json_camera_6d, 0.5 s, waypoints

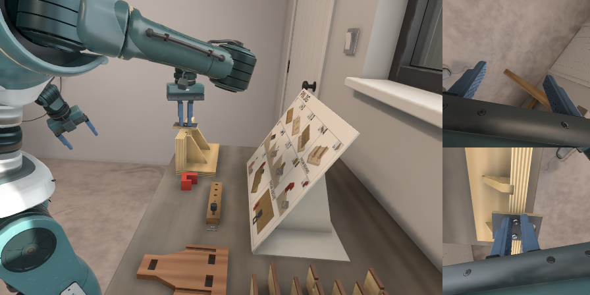R -115 -82 899, -5 93 36, -96 5 -26, 15. L -513 -31 1036, 19 65 73, 82 -52 25, 88. Base. Camera 1240, 5 -93 -37
{"right": {"position": [-0.115, -0.082, 0.899], "rotation": [0.261, 0.359, -0.896, -0.964, 0.053, -0.260], "gripper": 0.015}, "left": {"position": [-0.513, -0.031, 1.036], "rotation": [-0.541, -0.552, 0.635, 0.818, -0.520, 0.245], "gripper": 0.088}, "base": [0.000, 0.000, 0.000]}

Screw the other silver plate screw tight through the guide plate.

{"right": {"position": [-0.115, -0.082, 0.899], "rotation": [0.976, 0.118, -0.185, -0.215, 0.342, -0.915], "gripper": 0.015}, "left": {"position": [-0.513, -0.031, 1.036], "rotation": [-0.536, -0.564, 0.628, 0.823, -0.514, 0.242], "gripper": 0.088}, "base": [0.000, 0.000, 0.000]}
